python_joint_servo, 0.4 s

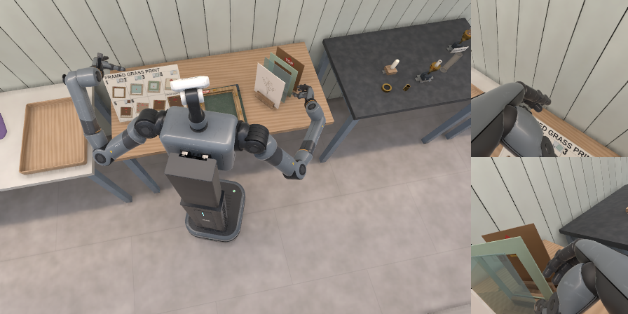R joints -11 42 13 86 -87 37 -169, 560 -409 194, 45 70 -55, 84 -55 -2, 34, tips 17 22 123, 26 72 124, 6 72 124, -15 72 121. L joints -27 45 75 126 -107 89 -112, 352 488 470, 63 -40 -67, -41 -90 14, 96, tips 17 13 122, 29 -106 123, 6 -107 125, -18 -107 121. Torso joints 814. Base. Camera -449 -226 1529, 38 6 -92, 17 -99 0
right.servo_j([-0.187, 0.733, 0.227, 1.497, -1.518, 0.643, -2.952])
right.gripper.move(0.034)
right.move_thumb(0.017, 0.022, 0.123)
right.move_index(0.026, 0.072, 0.124)
right.move_middle(0.006, 0.072, 0.124)
right.move_ring(-0.015, 0.072, 0.121)
left.servo_j([-0.475, 0.782, 1.302, 2.207, -1.862, 1.561, -1.956])
left.gripper.move(0.096)
left.move_thumb(0.017, 0.013, 0.122)
left.move_index(0.029, -0.106, 0.123)
left.move_middle(0.006, -0.107, 0.125)
left.move_ring(-0.018, -0.107, 0.121)
torso.move(0.814)
base.move(0.000, 0.000, 0.000)

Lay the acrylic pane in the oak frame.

right.servo_j([-0.106, 0.681, 0.140, 1.436, -1.563, 0.584, -2.971])
right.gripper.move(0.022)
right.move_thumb(0.017, 0.028, 0.123)
right.move_index(0.026, 0.066, 0.124)
right.move_middle(0.006, 0.064, 0.124)
right.move_ring(-0.015, 0.064, 0.121)
